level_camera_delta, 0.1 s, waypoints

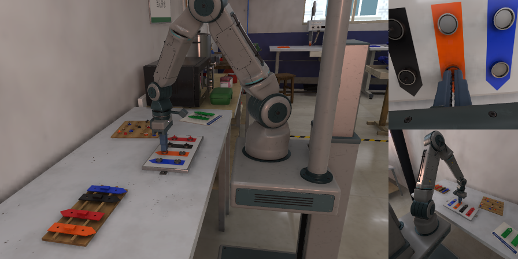R -130 461 1018, 0 100 0, -21 0 -98, 3. Base. Camera 499, -1 36 93, 100 3 0

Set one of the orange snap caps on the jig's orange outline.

R500499499499500500516 B500500500
